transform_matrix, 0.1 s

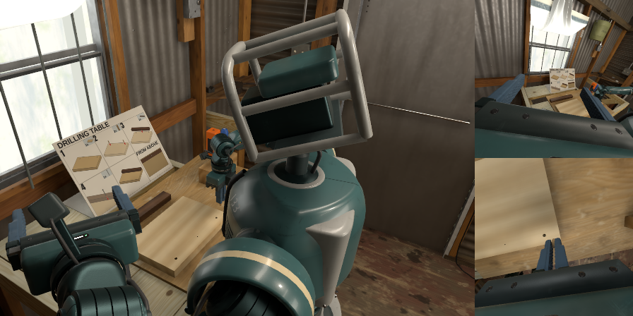R 303 -365 986, 4 -3 -100, -22 -98 2, 6. L 292 251 1405, 73 -68 -7, -68 -73 -1, 110. Base. Camera -23 541 1702, 25 -83 -50, -95 -30 3
right matrix: 0.975 -0.218 0.036 0.303 -0.217 -0.976 -0.033 -0.365 0.043 0.024 -0.999 0.986; gripper: 0.006
left matrix: 0.043 -0.679 0.733 0.292 -0.057 -0.734 -0.677 0.251 0.997 -0.013 -0.070 1.405; gripper: 0.110
base: 0.000 0.000 0.000

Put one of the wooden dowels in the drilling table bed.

right matrix: 0.976 -0.218 0.003 0.310 -0.218 -0.976 -0.005 -0.342 0.004 0.004 -1.000 0.968; gripper: 0.000
